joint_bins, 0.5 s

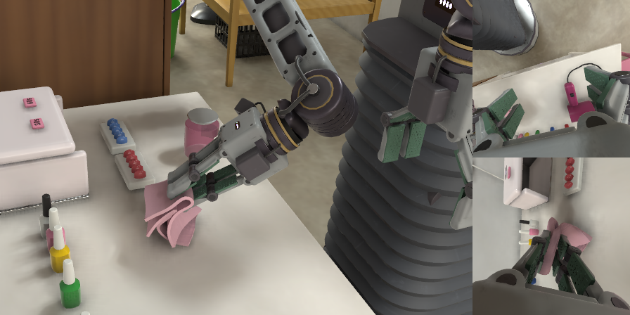R joints 92 5 -112 95 42 -91 29, 603 53 81, 74 -27 -62, -58 22 -79, 16. L joints 102 80 -88 126 -80 100 -133, 428 332 234, 0 0 -100, 0 100 0, 112. Torso joints 259. Camera 871 748 618, -37 -75 -54, -91 40 7

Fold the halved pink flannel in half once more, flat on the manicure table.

121 131 135 127 147 137 121 35 128 128 128 128 128 128 128 255 128
